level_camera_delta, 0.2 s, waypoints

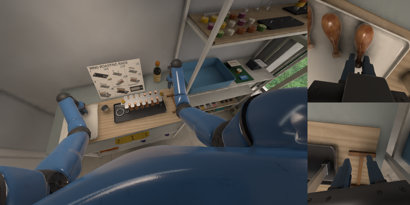R 151 691 560, 0 100 0, 87 0 50, 36. L -574 779 353, 0 100 0, 90 0 43, 20. Base. Head -14 60. Camera 824, 0 87 50, 100 0 0

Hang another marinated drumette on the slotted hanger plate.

R500500500500500500500 L499432529500500500499 B499500500 E499499
